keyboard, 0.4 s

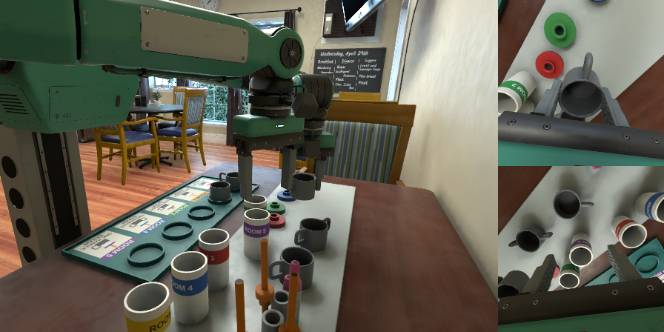R 35 168 446, 0 100 1, -82 1 -57, 77. L 130 224 610, 0 100 0, 100 0 10, 56. Base. Camera 326, 1 28 96, 100 -2 0

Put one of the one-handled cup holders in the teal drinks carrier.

L> a34 r1 w5 e16 x8
